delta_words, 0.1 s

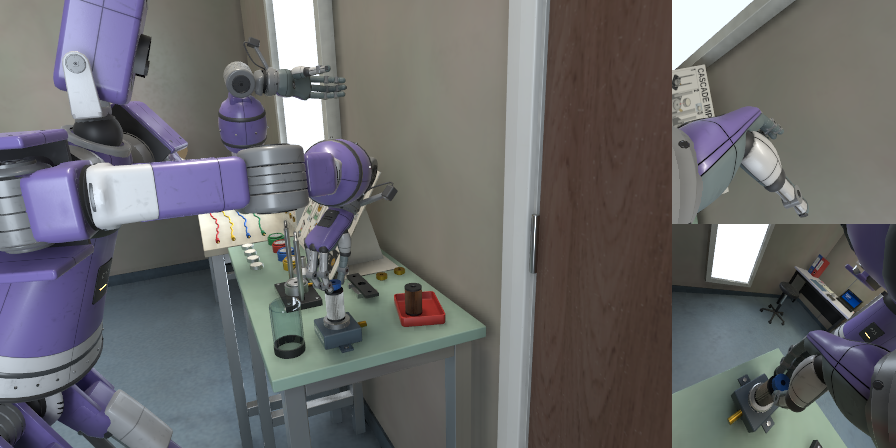R -32 354 813, 0 100 0, -67 0 -74, 23, tips 15 28 124, 24 66 125, 6 65 124, -10 41 65. L -4 -26 1158, 96 -3 -29, -29 -28 -92, 96, tips 15 12 123, 21 -106 124, 4 -106 125, -13 -107 122. Base. Camera 473, -2 28 96, 100 8 0

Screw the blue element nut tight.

R right 0 cw 7 close 19t503527490i498488497m499488496r500500497 L right 0 B500500500
